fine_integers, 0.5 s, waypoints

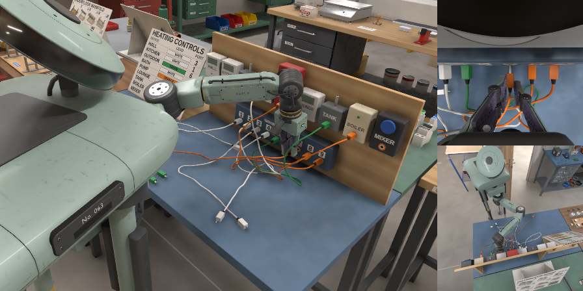R 759 -256 936, 24 -8 -97, -34 -94 -1, 14. Base. Camera -258 -466 1558, 78 35 -52, 44 -90 5
75872,-25646,93623,30302,-5385,3955,1388,0,0,0

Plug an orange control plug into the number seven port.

78015,-26372,93623,30229,-5321,4102,0,2,-6,2
